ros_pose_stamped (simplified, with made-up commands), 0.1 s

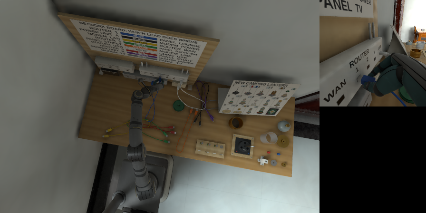R 714 39 203, 77 0 -64, 7 -99 9, 3, tips 12 28 104, 13 50 105, 5 38 52. Base. Camera 321 -19 1356, 19 2 -98, 18 -98 1
pose: {position: {x: 0.7145, y: 0.0392, z: 0.2030}, orientation: {x: 0.905, y: 0.051, z: 0.422, w: 0.026}}
gripper: {position: 0.0035}
thumb: {thumb_x: 0.0116, thumb_y: 0.0279, thumb_z: 0.1036}
index: {index_x: 0.0132, index_y: 0.0501, index_z: 0.1054}
middle: {middle_x: 0.0054, middle_y: 0.0379, middle_z: 0.0523}
base: {forward: 0.0000, left: 0.0000, turn_left: 0.000}

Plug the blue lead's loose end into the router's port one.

pose: {position: {x: 0.7185, y: 0.0421, z: 0.2019}, orientation: {x: 0.905, y: 0.053, z: 0.422, w: 0.025}}
gripper: {position: 0.0000}
thumb: {thumb_x: 0.0144, thumb_y: 0.0490, thumb_z: 0.0950}
index: {index_x: 0.0171, index_y: 0.0266, index_z: 0.0943}
middle: {middle_x: 0.0053, middle_y: 0.0380, middle_z: 0.0522}
